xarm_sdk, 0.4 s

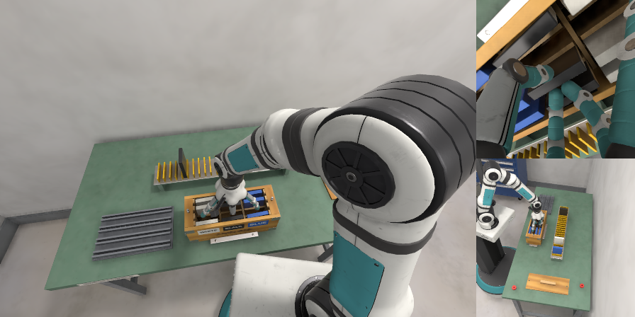R 356 261 128, 3 3 -100, 97 26 4, 16, tips 0 -17 146, 99 -32 140, 9 13 147, -8 13 146, -89 -29 145. Base. Camera 16 197 826, 61 7 -79, 12 -99 0
arm.set_servo_cartesian([355.7, 261.4, 127.8, 177.9, -0.9, 105.0])
arm.set_gripper_position(85)
arm.move_thumb(0.0, -17.2, 146.3)
arm.move_index(99.5, -32.4, 140.3)
arm.move_middle(8.6, 12.6, 146.8)
arm.move_ring(-8.4, 12.6, 146.2)
arm.move_little(-89.1, -29.1, 145.0)
base.move(0.0, 0.0, 0.0)

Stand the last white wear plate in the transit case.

arm.set_servo_cartesian([356.1, 261.2, 137.4, 178.0, -0.9, 105.0])
arm.set_gripper_position(90)
arm.move_thumb(0.0, -16.3, 146.2)
arm.move_index(108.3, -35.0, 133.5)
arm.move_middle(9.1, 12.9, 146.7)
arm.move_ring(-8.9, 13.0, 146.2)
arm.move_little(-102.7, -33.3, 136.8)
base.move(-0.1, 0.2, 0.0)
